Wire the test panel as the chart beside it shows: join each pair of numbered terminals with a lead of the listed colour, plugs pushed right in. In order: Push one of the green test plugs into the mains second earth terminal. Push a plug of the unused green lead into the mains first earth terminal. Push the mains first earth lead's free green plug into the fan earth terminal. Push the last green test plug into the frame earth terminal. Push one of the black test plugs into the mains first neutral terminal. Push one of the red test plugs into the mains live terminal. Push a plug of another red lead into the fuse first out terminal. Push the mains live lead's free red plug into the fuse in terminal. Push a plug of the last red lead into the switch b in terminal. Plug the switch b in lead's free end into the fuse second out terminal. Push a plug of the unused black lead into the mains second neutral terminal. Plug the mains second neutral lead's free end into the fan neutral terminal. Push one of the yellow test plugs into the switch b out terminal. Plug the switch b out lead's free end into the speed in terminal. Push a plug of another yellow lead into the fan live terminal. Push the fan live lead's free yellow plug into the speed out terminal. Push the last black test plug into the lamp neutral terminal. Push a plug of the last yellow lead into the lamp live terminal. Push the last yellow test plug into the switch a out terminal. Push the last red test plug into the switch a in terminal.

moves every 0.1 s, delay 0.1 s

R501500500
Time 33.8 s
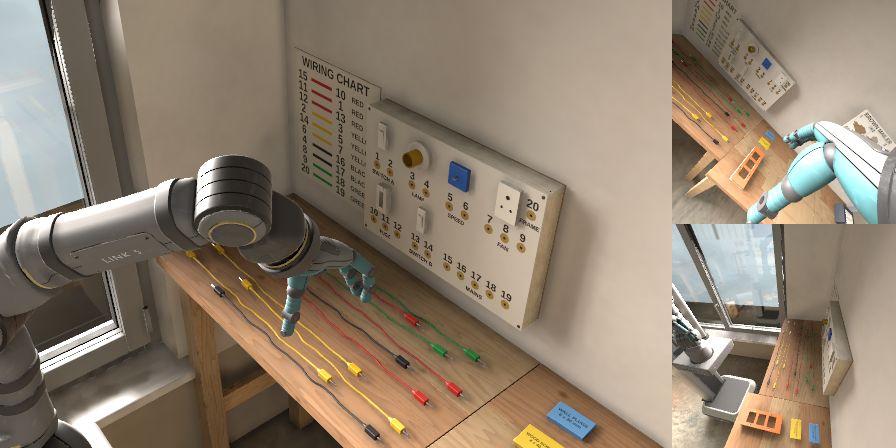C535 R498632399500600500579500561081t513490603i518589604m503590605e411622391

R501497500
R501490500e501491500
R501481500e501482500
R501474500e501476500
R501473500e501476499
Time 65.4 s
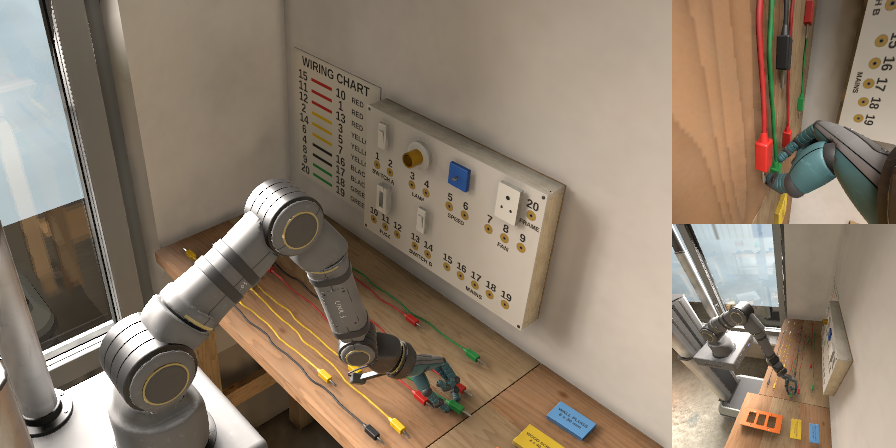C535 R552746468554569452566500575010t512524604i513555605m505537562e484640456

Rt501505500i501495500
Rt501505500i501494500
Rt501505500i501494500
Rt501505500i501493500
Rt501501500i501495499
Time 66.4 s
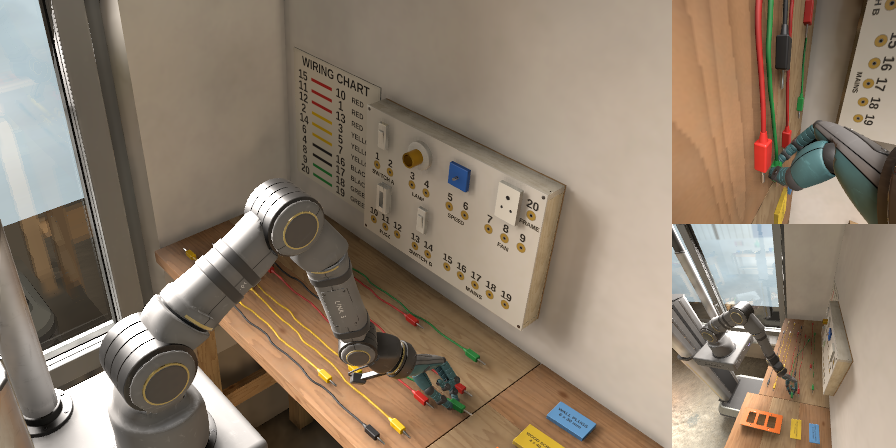C535 R552746468554569452566499575000t513531604i513551606m505537560e484640455

R500476500500494500500t502516493i502481492
R500471501501489499500t502510497i501487496m500500497
R500473502501483499500t502509497i501489496
R501478503501479498500m500500498
R501483505501476498500t502510497i502490497m500500498
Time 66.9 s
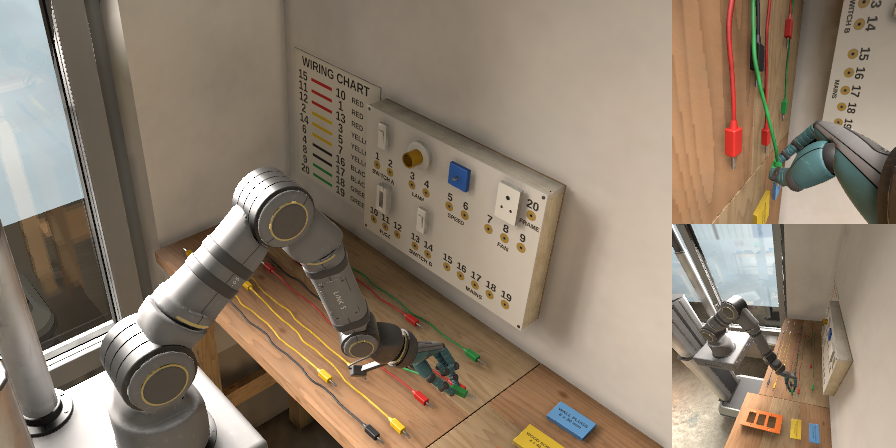C535 R552737469560569460556499583000t512531604i513550606m505537556e481632449

R501486506501474498500t502512496i502488496m500500498
R502487506500474498500t502511496i502489496m500500498e508495469
R503488506500473498500t502513495i502487495m500501498e508497470
R504488507500473499500t503515494i503485494
R504488508500473499500t503517494i503483494
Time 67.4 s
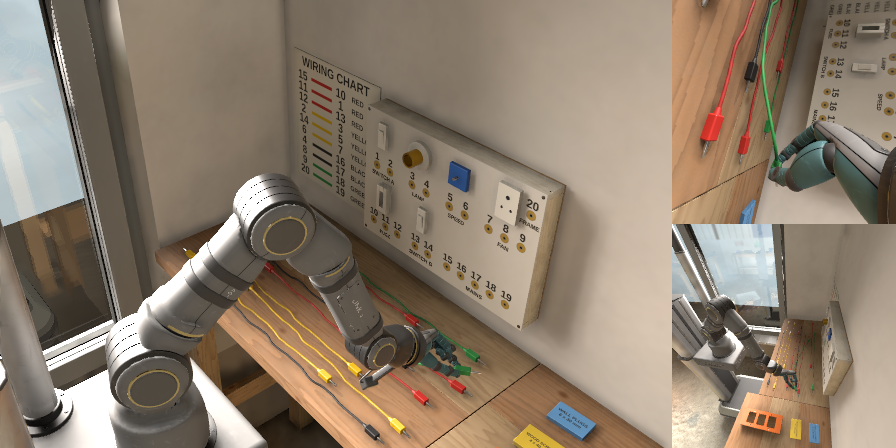C535 R553729473573567488518497598000t512531604i513550606m506537553e482627436

R505487508499473500500t503519493i503481492
R505487508499473500500t503520492i503479491
R506486508498473501500
R507486509498473501500t502517493i503482492
R508486511498474502500t502511496i502488496
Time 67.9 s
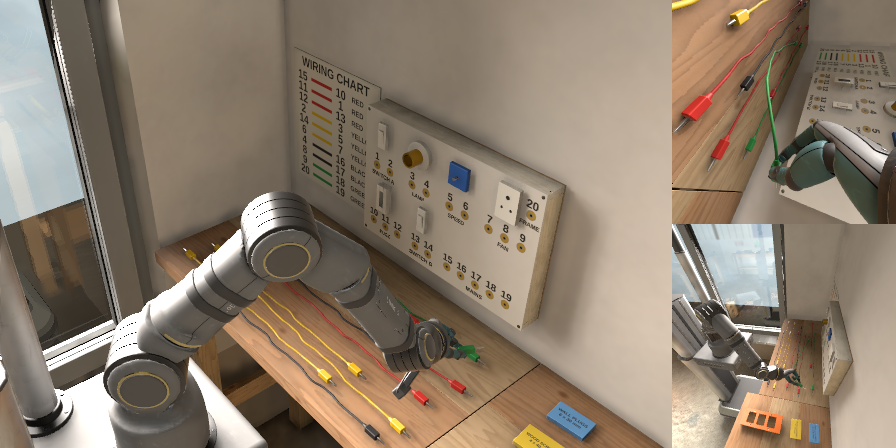C535 R555723477572567519476498597000t513531604i513550606m506538552e485628427

R510486512498474502500t502509497i502490497
R515488516497476503500
R520490519498479502500
R522494521498486502500t501510497i502488496
R522496520499492501500t501512496i502486495
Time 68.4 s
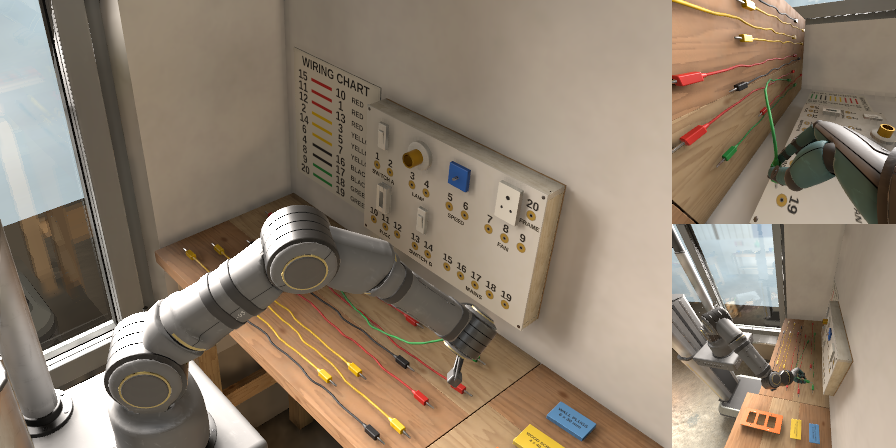C535 R561717485557570543440500580001t514531604i513550606m506538552e491635430

R518498516t501514495i502484494
R514499511t501513496i502486495
R508499506t500510497i502490497
hold
hold
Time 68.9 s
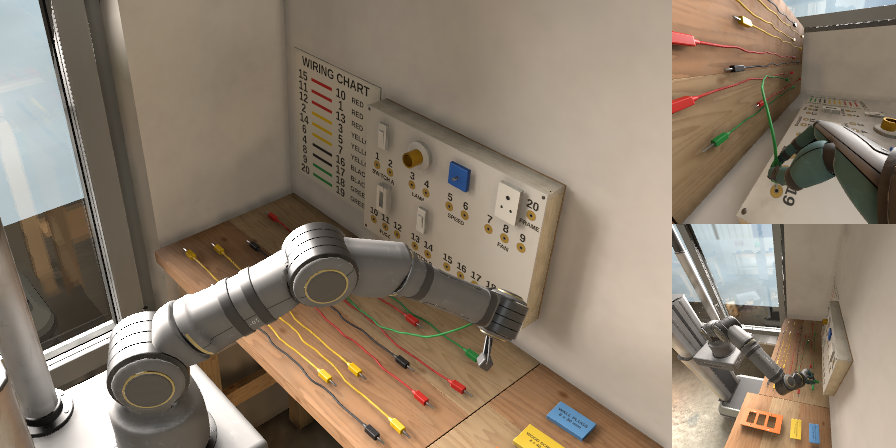C535 R568716491553571546434500575001t513531605i513550606m506538552e496644434

hold
hold
hold
R501500500
R502500501
R503500502
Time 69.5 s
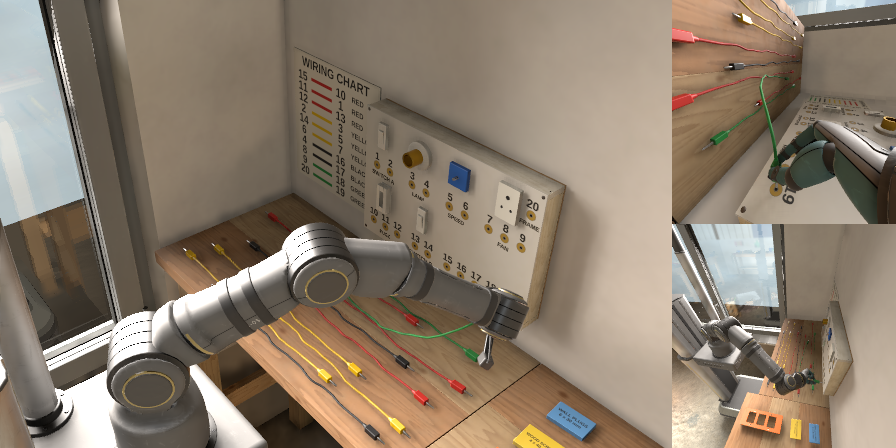C535 R569716492553571546434500575001t513531605i514550606m506538552e496644434

R503500503
R503500503
R504500503
R504499503
R503500502
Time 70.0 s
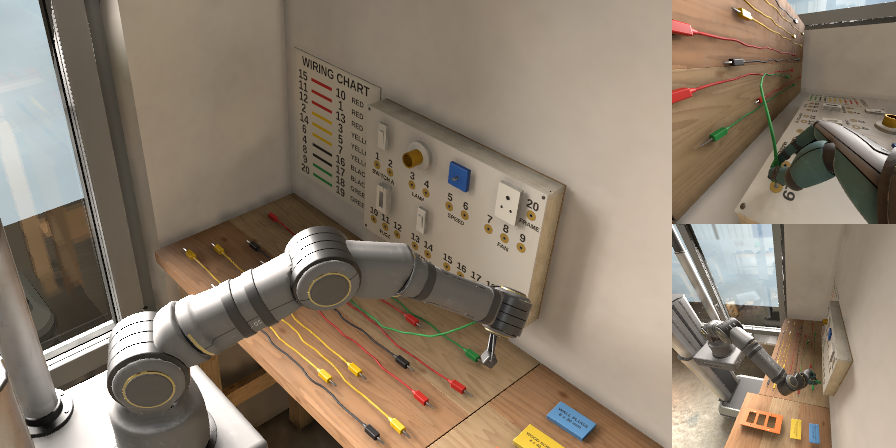C535 R570717493553571546434500575001t513531605i514550606m506538552e497646435

R502499502
Rt501511496i502487495
Rt501513495i502485494
R500500500t501516494i502482493
hold
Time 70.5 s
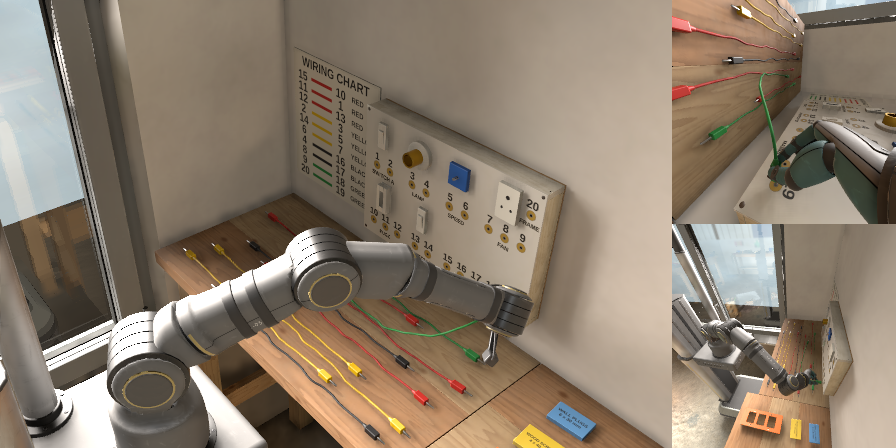C535 R571716493553571546434500575001t514531604i514550606m506538552e497647436

hold
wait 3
R502500501t500513495i502486495
R504500502501501499500
R506500504t501515494i503484494
R508500505t501518493i504481492
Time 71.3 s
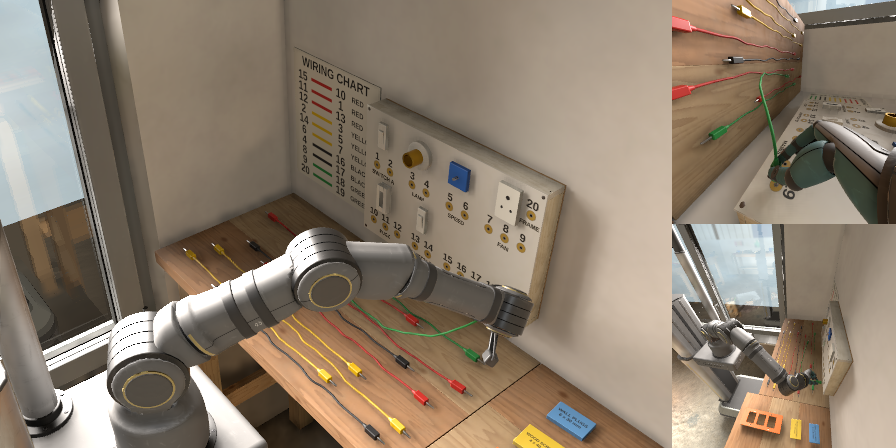C535 R571716493553571546434500576001t514531604i513550606m506538552e497647436

R508500505500501500500t502521491i504478490
R508500505t502523490i505476489
R510500506t501526488i505474487
R511500507t502528486i506472485
R510500506
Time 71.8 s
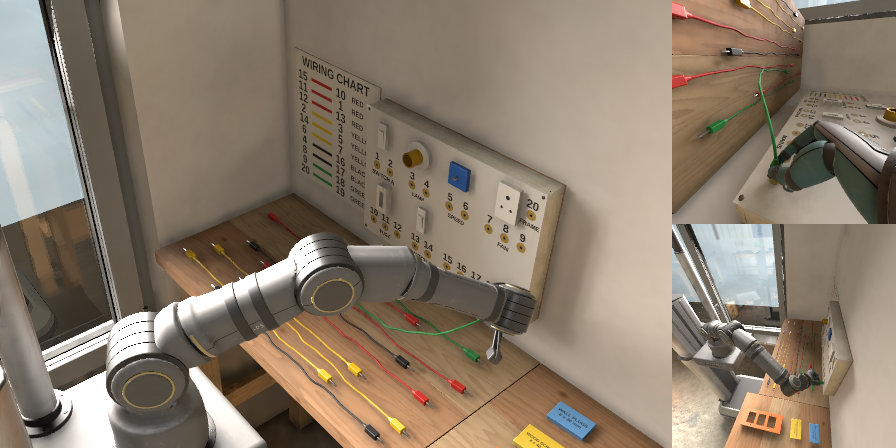C535 R573716495554570546435500576000t514531604i513549606m506538552e498650437

R510500506i506471484
hold
R509501505
R508501505
hold
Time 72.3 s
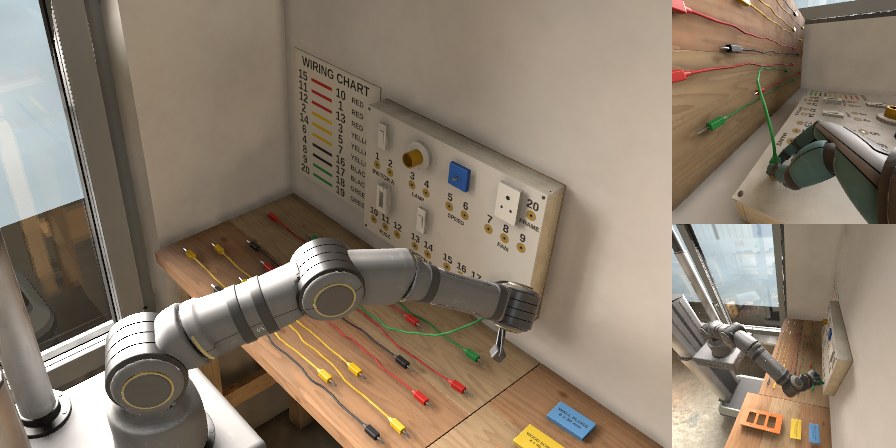C535 R575716496554571546435500576000t517533604i513550606m506538552e499652437

hold
R503502503t499514495i503484494
R499502501500500500500t499500500i500499500
R498502501t500499500i500501500
R499502501t500499500i499502500
Rt500499499
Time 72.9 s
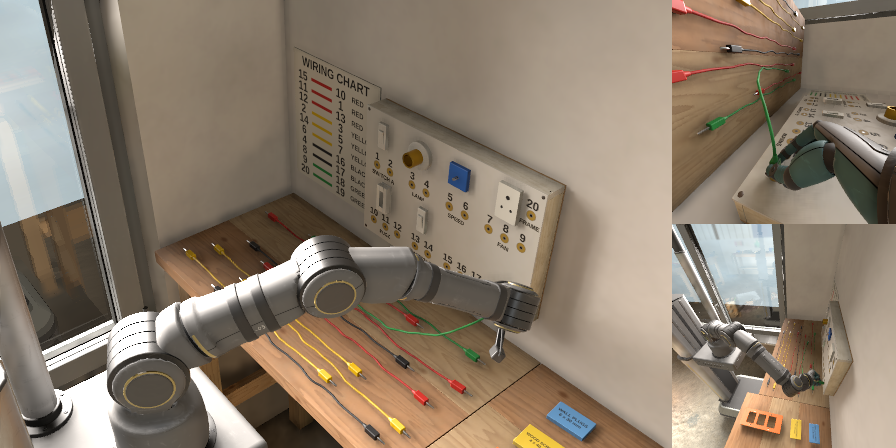C535 R574716496554571546435500576002t517531604i513552606m506538552e498651437

R499500500t500499500i499503500
R495495497t498495500i499504500m500499504
R490490493501502500500t497494500i500503499m500499503
R482487490502507499500t496494500i500501499m500499506
R476488490503513497500t497497500m500500503
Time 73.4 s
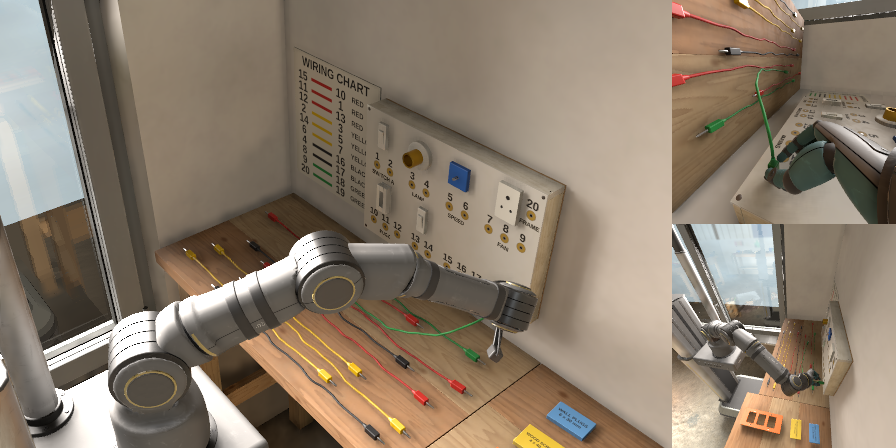C535 R573715495554571546435500576008t516526604i513556606m506537555e497648436

R474493494504519496500
R475499500506523496500m500500502
R477505505507526497500
R479508509507527497500t500501500
R483511510506528498500m500500502
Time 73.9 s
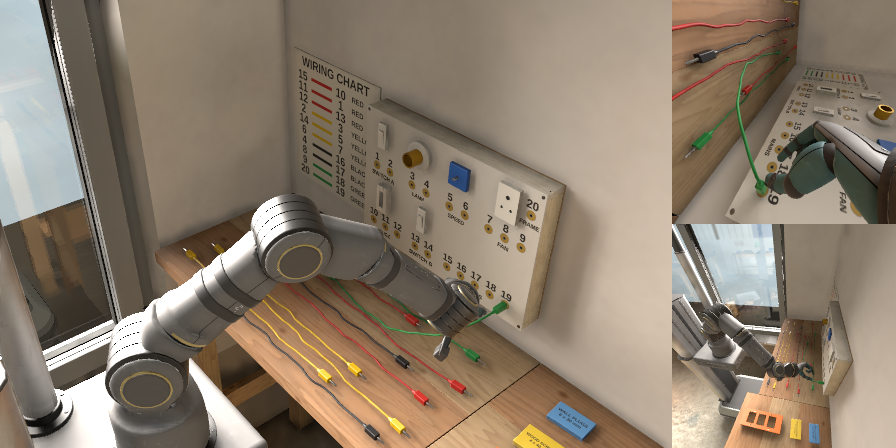C535 R562712493570563532461495592011t513523604i513556605m506537559e487631431

R486511511505528500500
R489511510505528501500m500500502
R491510509504529501500m500500502
R493510508503529502500
R493509508502529503500
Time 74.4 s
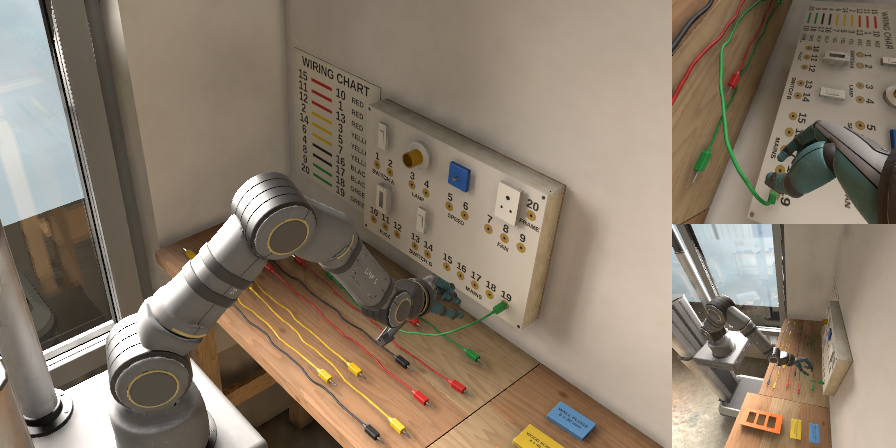C535 R556717497579562504505487599010t513524604i513556605m506536561e481628440

R492508508501529505500
R491507509500530505500
R491507510498529506500
R491508510497529506500e485513530
R494510511496528506500
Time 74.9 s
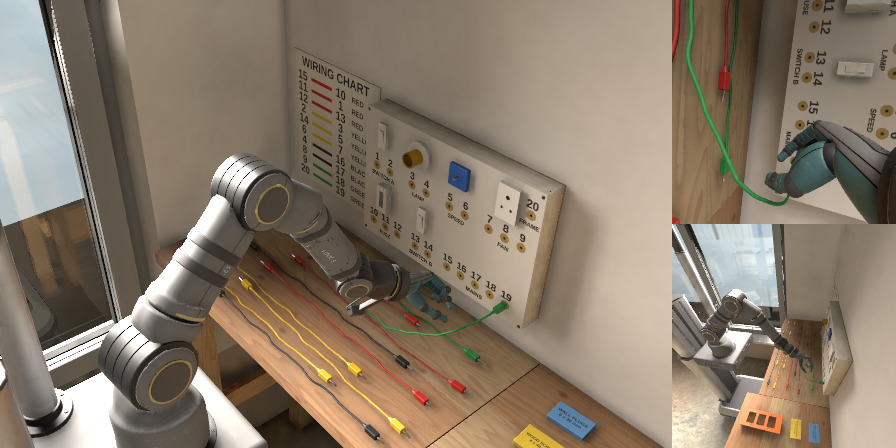C535 R551722500568567469550489586010t513524604i513556605m506536562e473630457

R498515511496527506500
R508521512496521506500
R518525510497515504500
R521522507499509502500
R518516503
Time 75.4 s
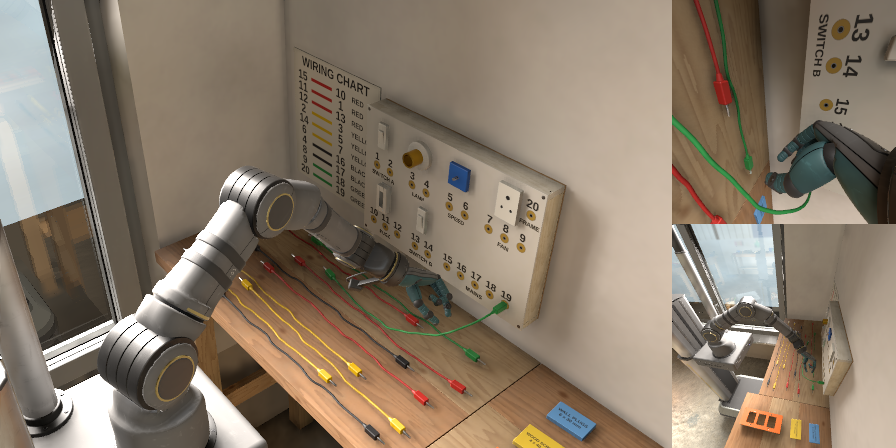C535 R552730505545569444579499562010t513524604i513556605m506536562e475643468

R510508502
R505503500
hold
hold
R500500499
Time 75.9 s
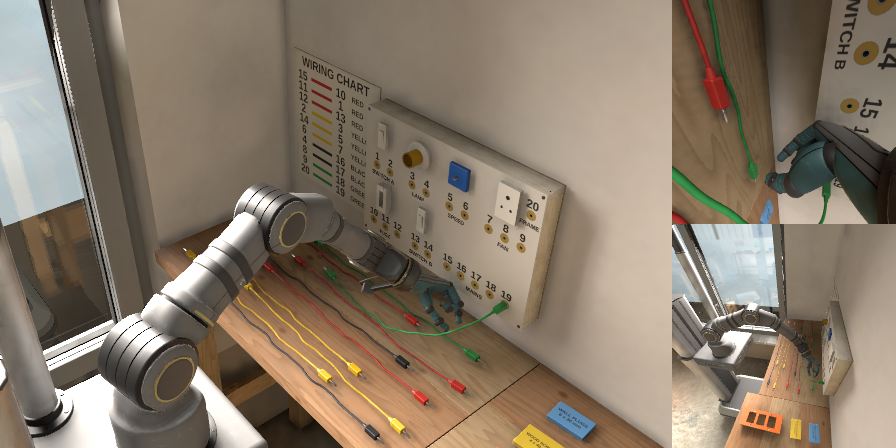C535 R556734506542569442581500559010t513524604i513556605m506536562e478650469

R503503498
R508507495500498500500
R513513491500497500500
R516518488500496500500
R516520488500496500500
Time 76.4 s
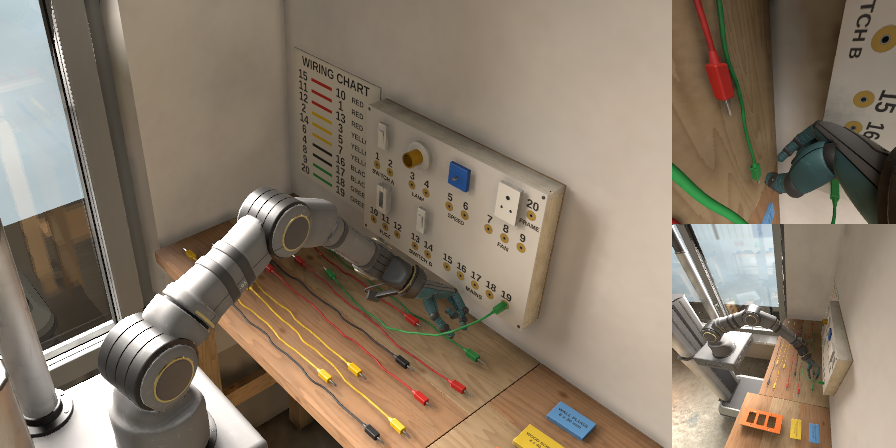C535 R560738504544569443579500561010t513524604i513556605m506536562e479651469

R514521490500497500500
R510518493500498500500
R506514495
R503509497
hold
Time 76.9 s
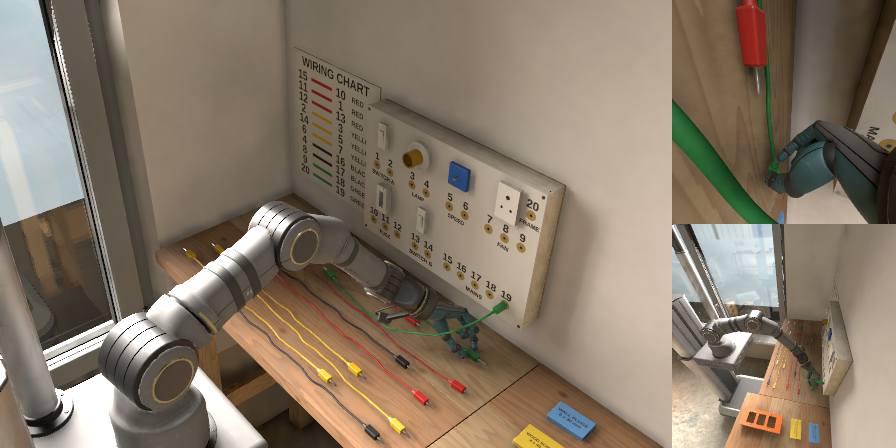C535 R565746500546569444577500564010t513524604i513556605m506536562e482657469

hold
Rt501502500i501498500
Rt501507499i501494499m500500498
Rt502512497i502489497m500500497
Rt502517494i503483494
R499500499t502516494i503483494m500500497
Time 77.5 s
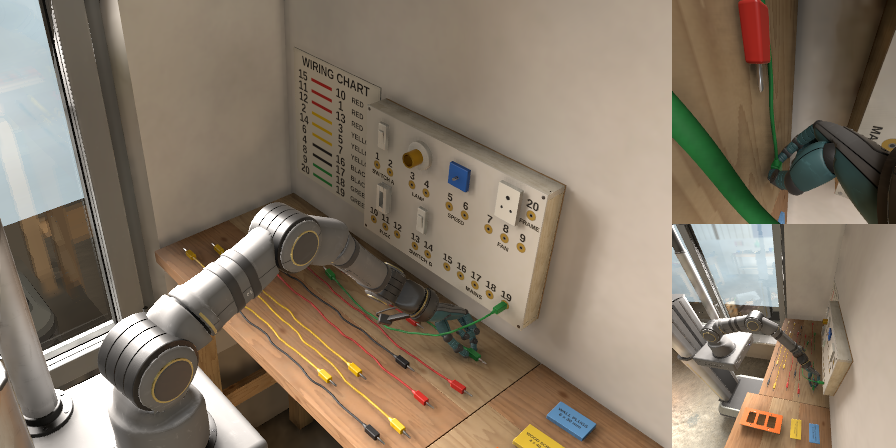C535 R565746500546569445577500564003t513529603i513552604m506537561e483658469

R498494498500499501500m500500497
R496486495500498500500
R493476489500496499500t501511496i500487495m500500497
R488470481499494499500t501506499i499494498
R485465471499491498500t501504499i499496499m500500497
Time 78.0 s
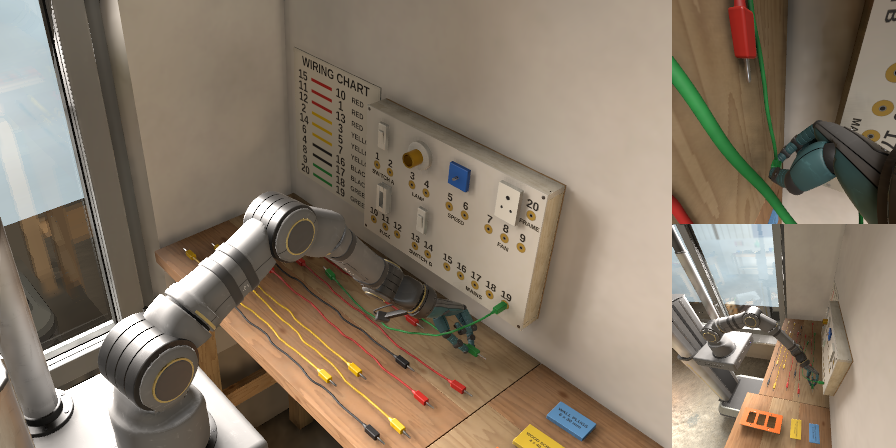C535 R563741498549569446575499567000t513530603i514550604m506537556e481652468

R484462462498489497500t501507498i501494498
R483460456497487497500t501511496i502489496m500501498
R483459452497485496500t501513496i502487496
R483459451497484496500t502515495i503485495
R484459451496482496500t502516494i503484494
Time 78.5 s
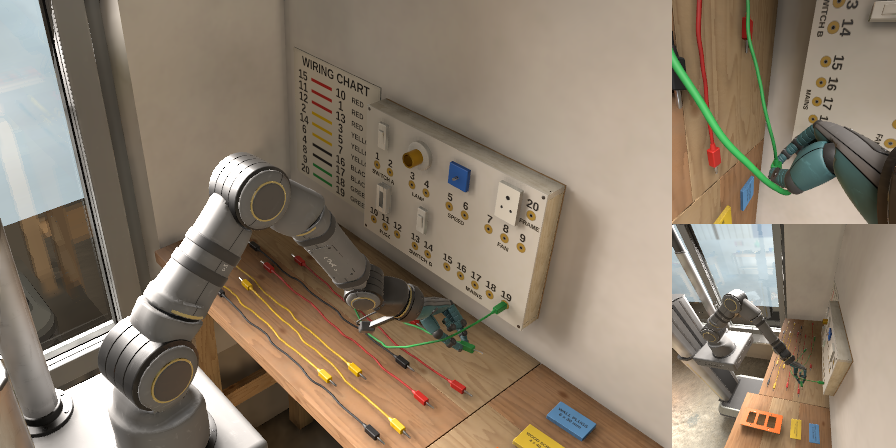C535 R555722479563564456559498581001t513531603i513550605m506538553e473630456

R485461456495479496500t502517493i503482492
R486464464494476496500t502516494i502483493
R489473479494474498500t502517493i502481492
R493482494494473499500
R497492509495472501500
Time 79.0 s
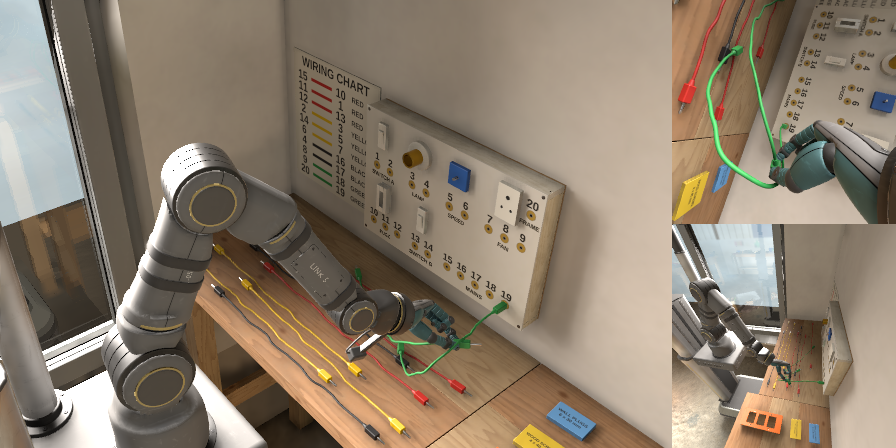C535 R549706464578558477526503596000t512531603i516550605m506538553e462615434

R500498520496472502500t503518493
R503504526497473504500
R505507529498473505500
R506509529498473506500t503515494i501484493
R506510528499473507500t503513495i501486494
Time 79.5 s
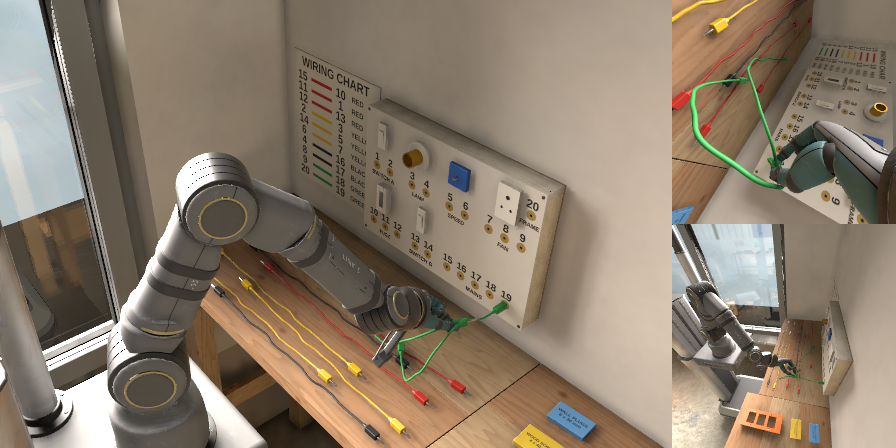C535 R550706475579561509483508598000t511531604i515550605m506538553e466616430

R508511528500473508500t503511496i501488495
R510513527501473508500t502508498i501492497
R515515527501475508500
R519515528501479507500
R522514526501485504500
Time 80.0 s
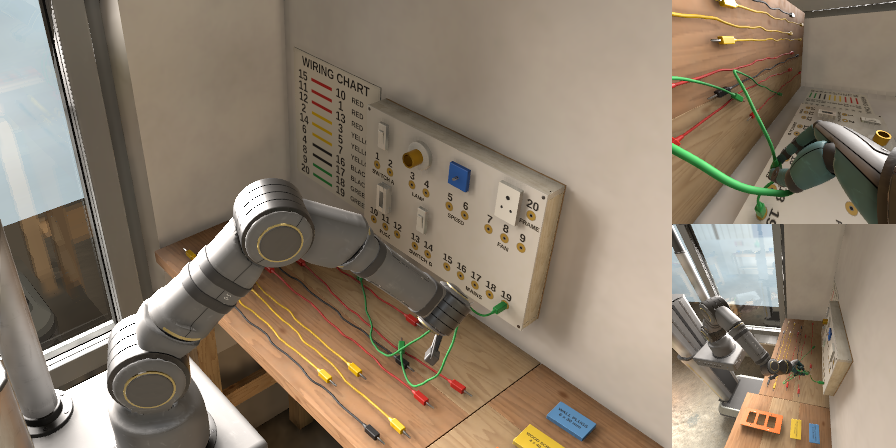C535 R554712489560570539443502582001t512530604i513550605m506538553e482626433

R522510523501491502500t502511497i502489497
R519506517t502513496i502487496
R514503513t501510496i501489496
R508501507t501509497i501490497
hold
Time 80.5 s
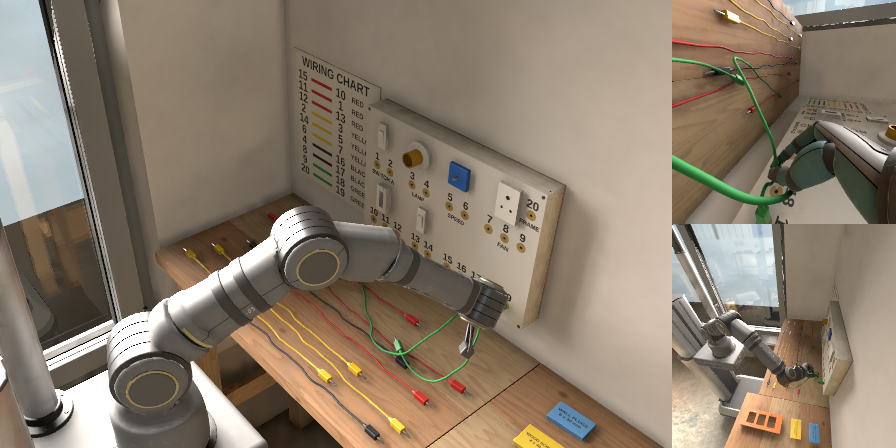C535 R562716498553571546434500575001t513530604i513550605m506538553e492640438

hold
hold
hold
hold
hold
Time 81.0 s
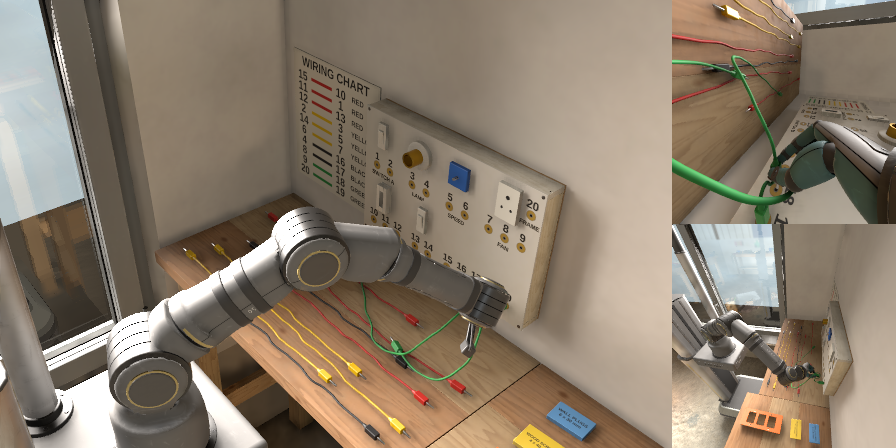C535 R563716499553571546434500576001t513530604i513550605m506538553e493641439

hold
hold
hold
hold
R500502500
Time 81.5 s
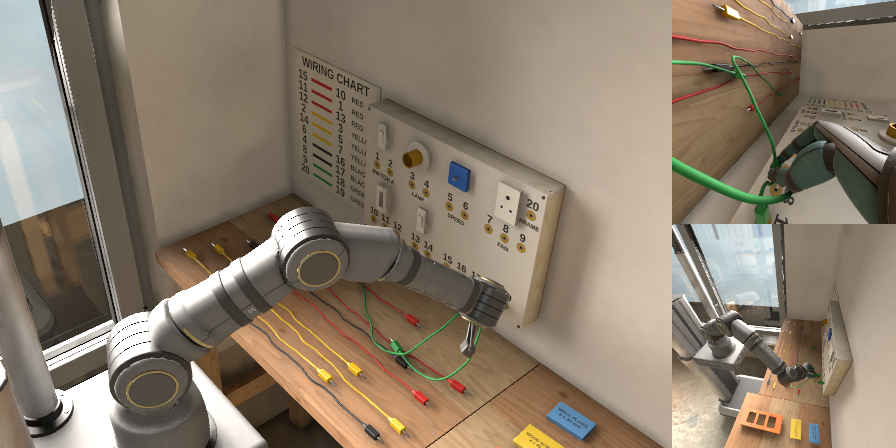C535 R563716499553571546434500576001t513530604i513550605m506538553e493641439

R501502500
R502502501
R503500502
R504500503
R504499503
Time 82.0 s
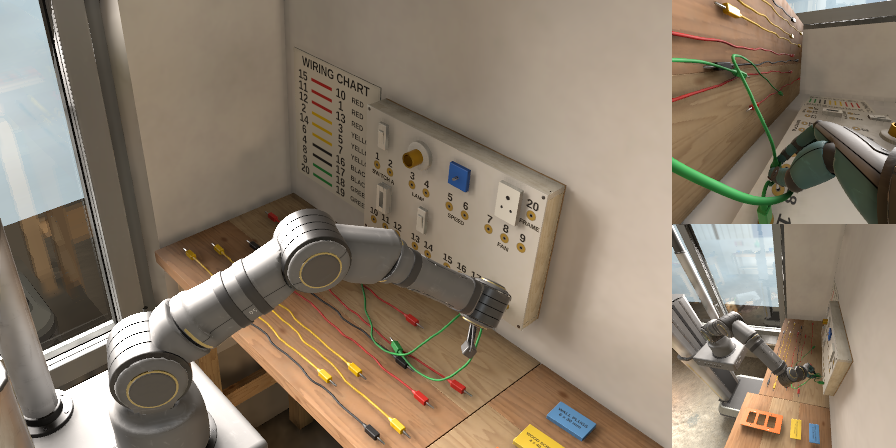C535 R564717499553571546434500576001t513530604i513550605m506538553e493642439

R504499503
R504499503
R504500503
hold
R502500502t501511496i502488496
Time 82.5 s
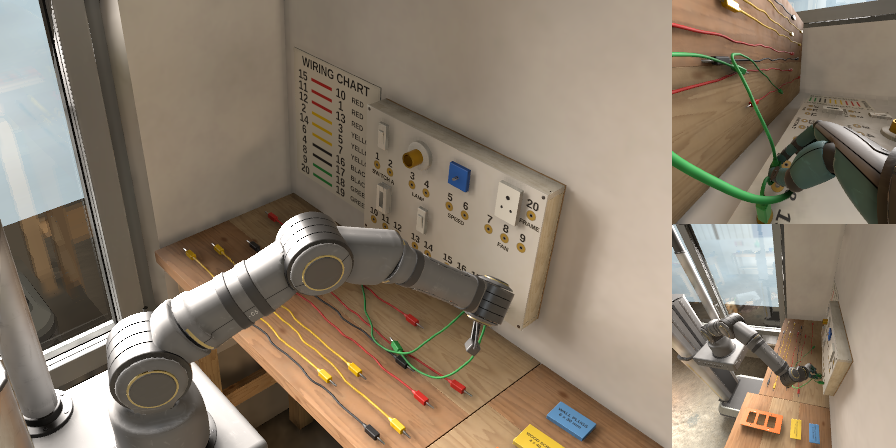C535 R565717500553571546434500575001t513530604i513550605m506538553e494643440

R500500500t501513496i503486495
Rt501514495i503485494
hold
hold
hold
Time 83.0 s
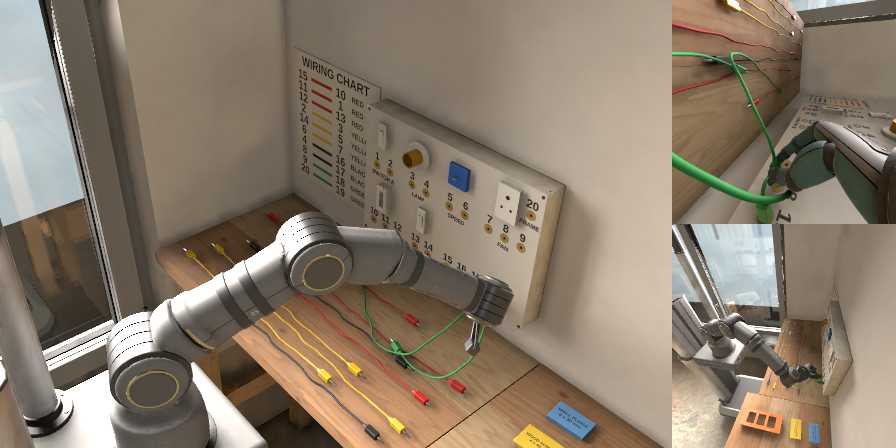C535 R565717500553571546434500576001t513530604i515549605m506538553e494643440

hold
R502498501t500511496i500489496
R504498503499500501500t501513495i501487495
R506498505499501502500t501515494i502485494
R508499506t501518493i503482493
R509500506499501501500t501520492i503480491
R509500505t501523490i504477489
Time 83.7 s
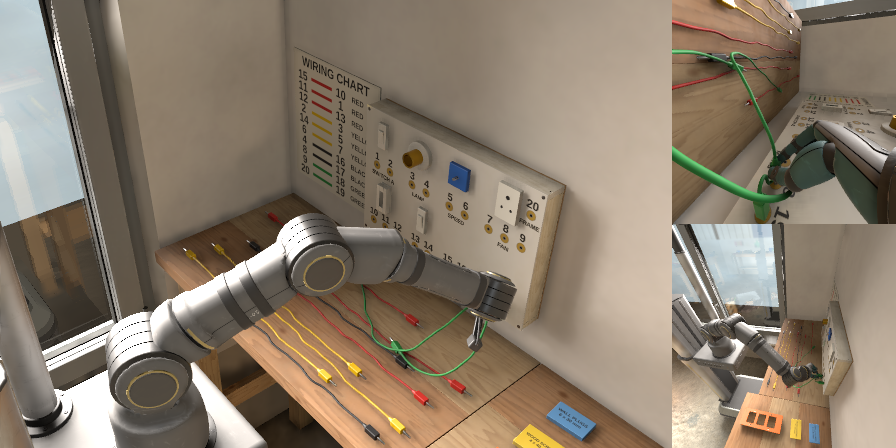C535 R566716501552572545435499576000t514531604i513549605m506538553e495645441

R510500506t502525488i505475487
R511500507t502527486i504472485
R512501508
R511501507
R510502506t499526487
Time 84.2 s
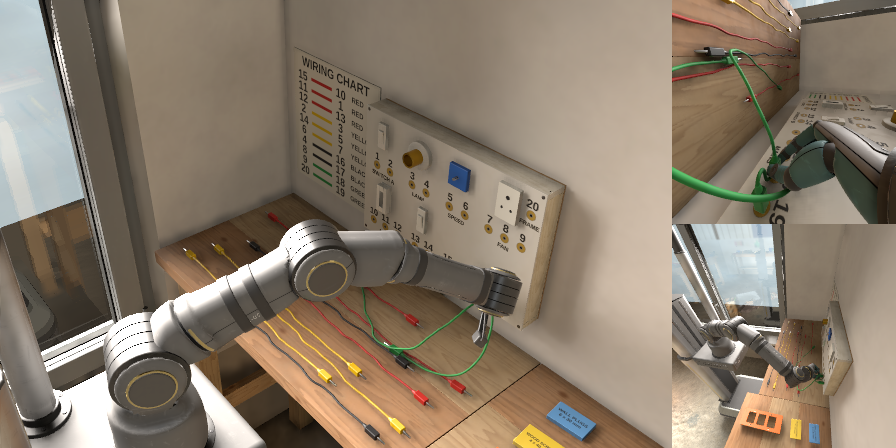C535 R568716503552573545435500576000t518532604i514550605m506538553e496648442

R509502505
hold
hold
hold
hold
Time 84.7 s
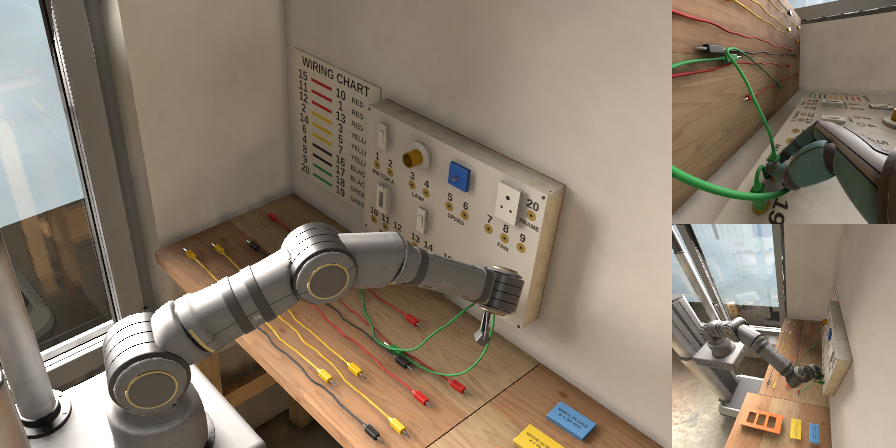C535 R569716503551573545435499576000t520532603i514549605m506538553e496649442

hold
R502502501500500499500t498523489i505475487
R497502499500500500500t495512495i502486494m500499503
R496502499t493498500i500499499m499500505
Rt493493501i500504500m499499506
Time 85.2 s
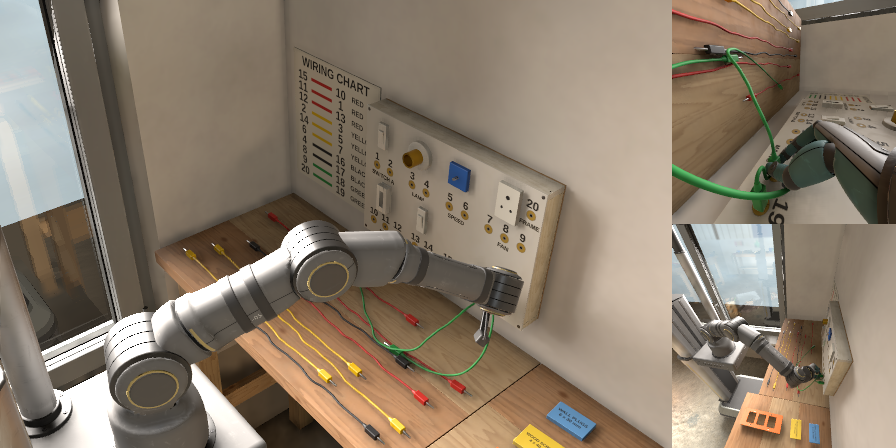C535 R569716503551573545434500575000t520532604i513549605m506538553e496648442

R496501498t493494501i499504501
R495500496t494494500i499504500m500500502
R493500494i500502500m500500502
R493500493
R493500492t500496501i500499500m500500502
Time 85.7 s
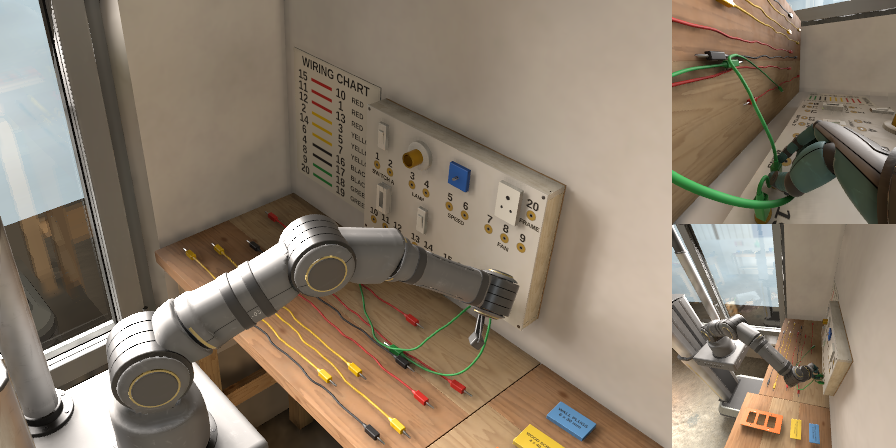C535 R566717502551573545435499576007t511526604i513554605m505537559e495645441

R493500492i500499500m500500502
hold
R498499497t502498501
Rt503499501
hold
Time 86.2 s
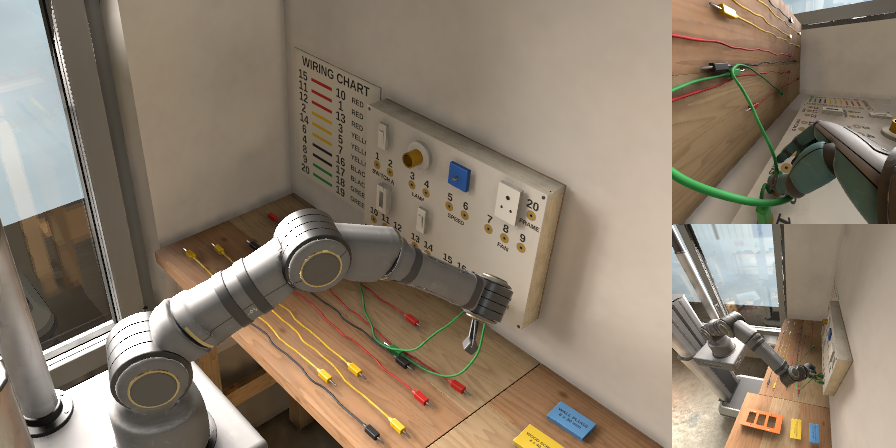C535 R564717499551573545435500576009t510523605i513553605m505536562e493642440

Rt504500500
Rt502507500i500496500
R500500500
Ri500495500
Rt500507499i501495500
Rt500506499i501495500
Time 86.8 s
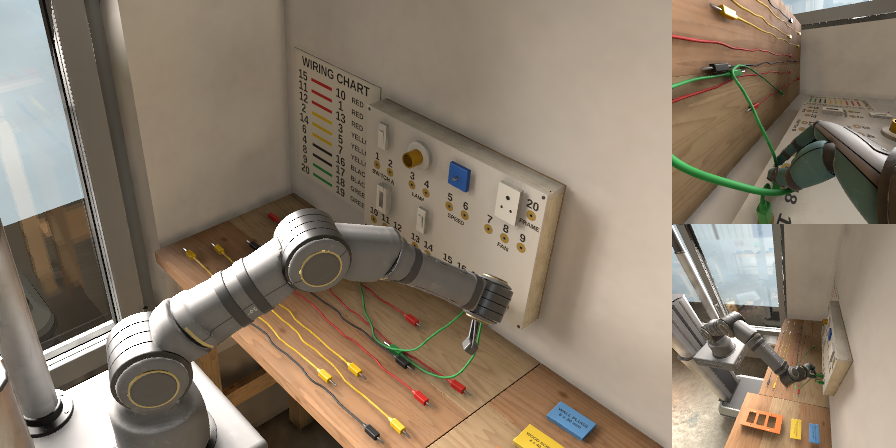C535 R564717499551573545435500576001t513529605i513550605m505536562e493642440

Rt500506500i501495500
Rt499500500i501495500
Ri501494499
Rt500500499i501493498
Rt500506498i500495498
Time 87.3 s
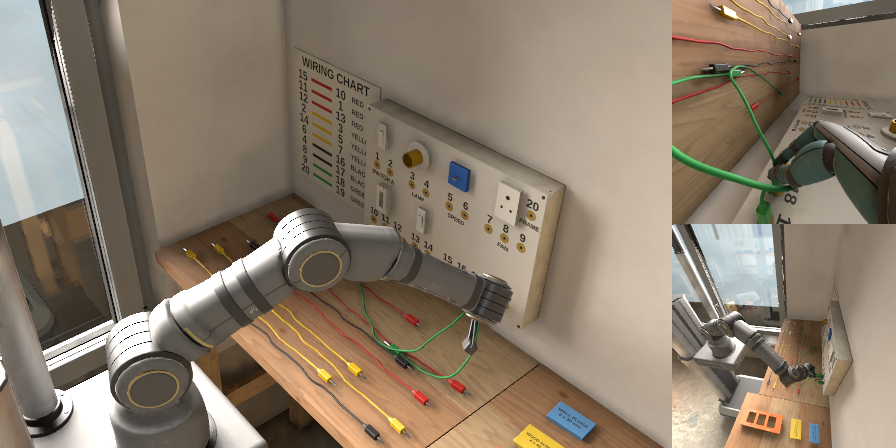C535 R563717499551573545435499576000t513530605i514544606m505536562e493642440

Rt500511497i501492497m500500498
Rt500510498i501494498m500500497
R501500501
R503500502m500500497
R504501504i501492497
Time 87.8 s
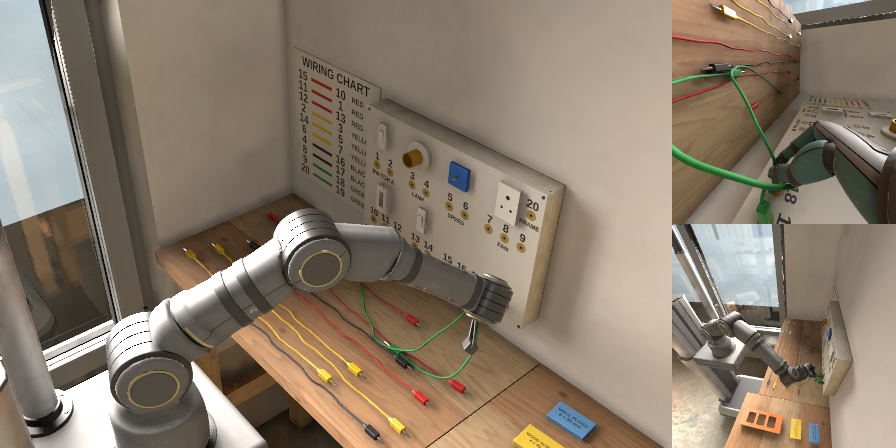C535 R564717499551573545435500576000t513532605i514545606m505536559e493642440

R506501505t500510497i501490497m500500497
R508501507t500511496i501489496
R510500508t500512496i501488496m500500497
R510501509t499513496i502486495
R510501508t498513495i502485494m500500498
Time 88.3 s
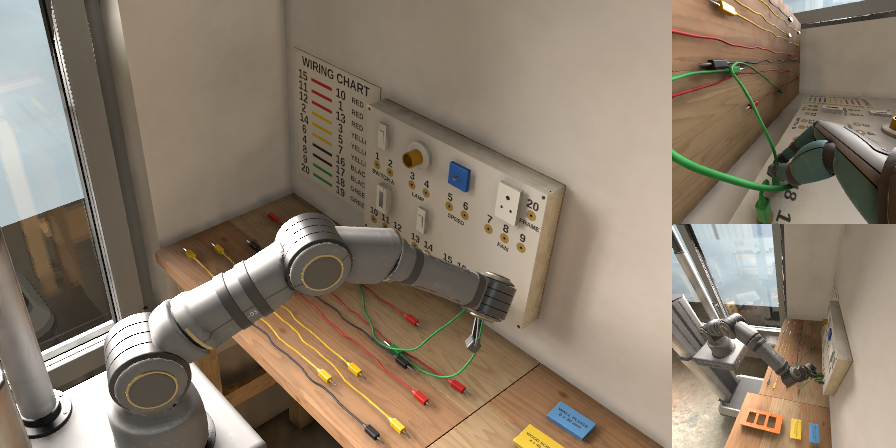C535 R565717500551574545434499576000t516533605i514545606m505537555e494644441

R510500508m500501498
R511500508t497514495
R511500508
hold
hold
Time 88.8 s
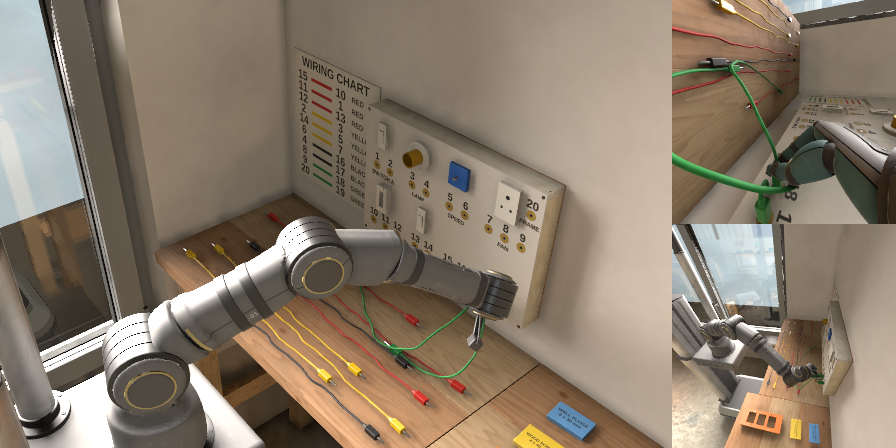C535 R565717501550574545434499575000t517533605i514543605m505538553e495646442

hold
R512500508
R513500509
R514500510
R515501510
R515501510
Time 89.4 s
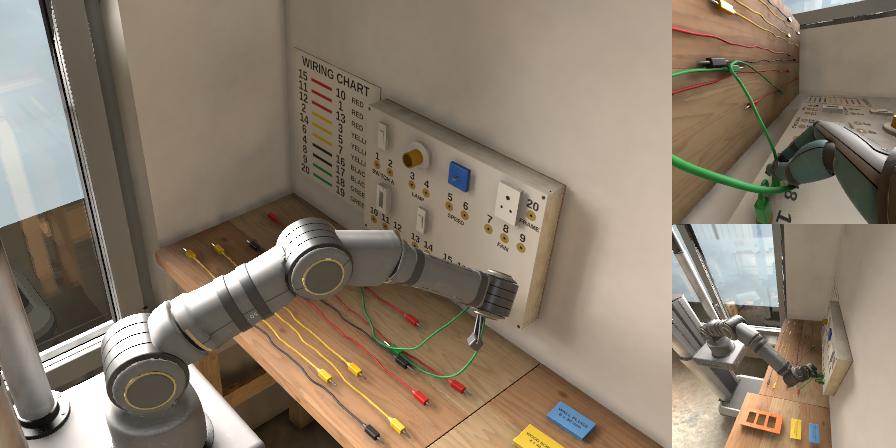C535 R565717501550574545434499575000t518533605i515543605m505538553e495647442

hold
hold
R507502503501500499500t496514495
R500502497500500500500t495509496i500493497m500500502
R496501495t495499499i499503500m500499506
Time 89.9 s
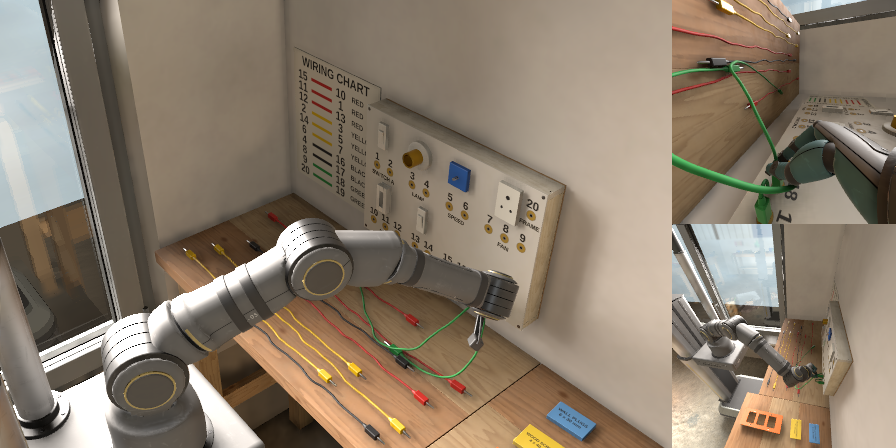C535 R565717501549574545434499575000t518533605i515543605m505538553e495647442

R494498494t496493500i499509500m500500507
R495496495t497491500i499510500m500500503
Rt498492500i499509500m500500502
Rt499496500i499504500m500500502
Rt500499500
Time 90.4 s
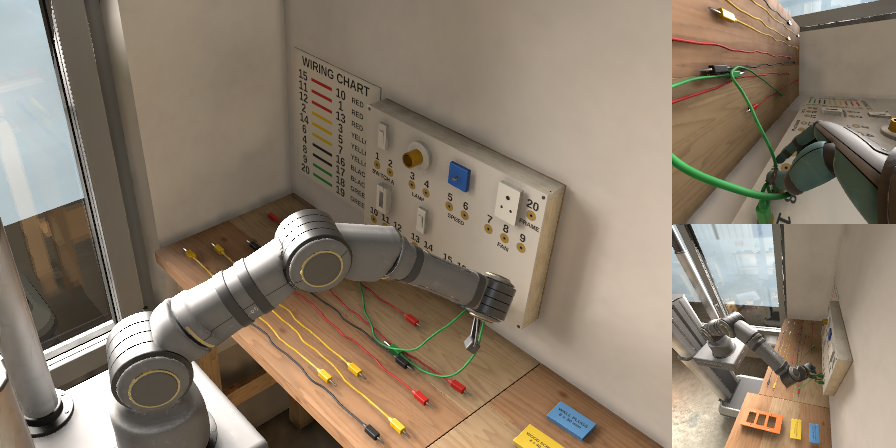C535 R564717499550574545434499575008t513525605i513553605m505537559e494643441

R500500500m500500502
Rt500506500i500495500
hold
Rt500506500i501495500m500500501
Rt500505500i501494500
Rt500505500i501495500
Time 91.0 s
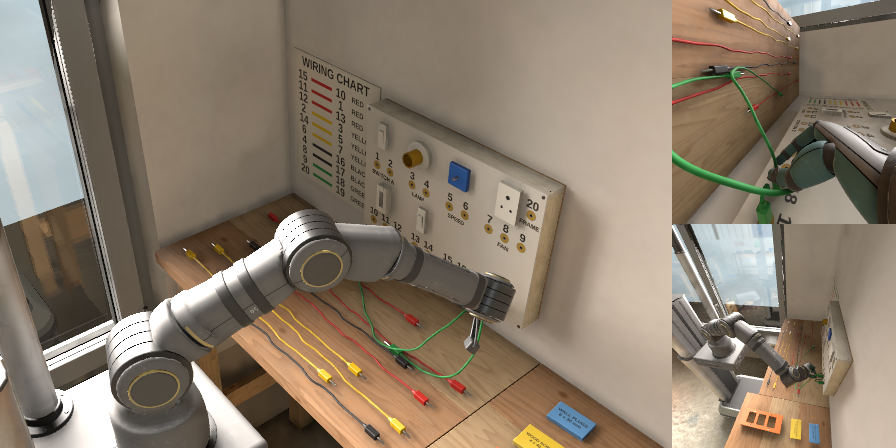C535 R564717499550574545434499575000t513530605i513550605m505537562e494643441

Rt500505500i501494500
R501500501t500505500i501494499
R503500503t500501499i501493498
R505500504i501493498
R507500506t500508498
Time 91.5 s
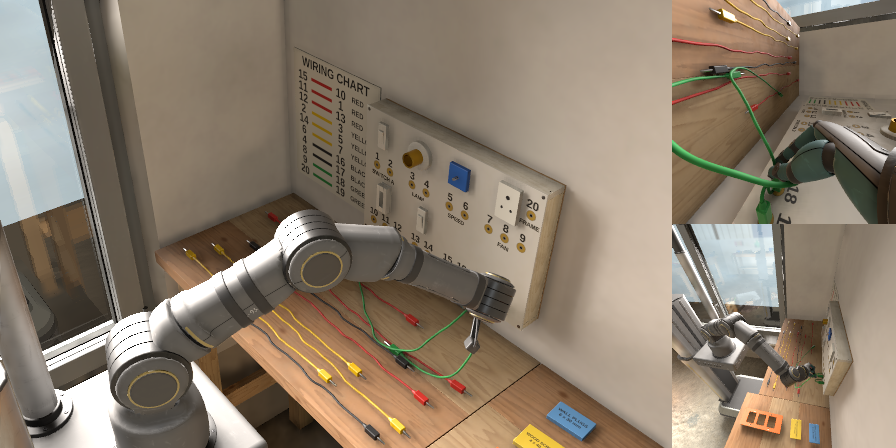C535 R564717499550574545434499575000t513533606i514546606m505537562e494643441

R509500507t500513497i501490497m500500498
R510501508t499514496i501489496m500500497
R511501510t498514495i501487495
R512501511t499514495i502485495m500500497
R512501511t498514495i503484494m500500497
